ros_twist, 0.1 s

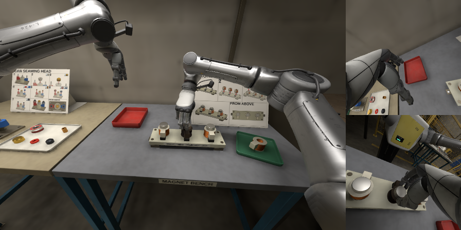R 578 -170 95, 0 -1 -100, -81 59 0, 35, tips 14 23 133, 27 74 135, 7 73 135, -11 47 60. L 678 86 278, 0 0 -100, -100 0 0, 104, tips 9 10 133, 25 -112 135, 6 -113 135, -11 -113 131. Camera 146 -18 393, 86 -18 -48, -20 -98 0

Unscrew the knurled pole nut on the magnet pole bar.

right_twist: {linear: {x: 0.000, y: 0.001, z: 0.000}, angular: {x: -0.03, y: 0.02, z: -1.94}}
right_gripper: {position: 0.047}
right_thumb: {thumb_x: -0.005, thumb_y: -0.020, thumb_z: -0.001}
right_index: {index_x: -0.005, index_y: 0.025, index_z: 0.000}
right_middle: {middle_x: 0.000, middle_y: 0.031, middle_z: 0.000}
right_ring: {ring_x: 0.000, ring_y: -0.005, ring_z: 0.025}
left_twist: {linear: {x: -0.003, y: -0.002, z: 0.002}, angular: {x: 0.00, y: 0.00, z: 0.00}}
left_gripper: {position: 0.104}
left_thumb: {thumb_x: 0.000, thumb_y: 0.000, thumb_z: 0.000}
left_index: {index_x: 0.000, index_y: 0.000, index_z: 0.000}
left_middle: {middle_x: 0.000, middle_y: 0.000, middle_z: 0.000}
left_ring: {ring_x: 0.000, ring_y: 0.000, ring_z: 0.000}
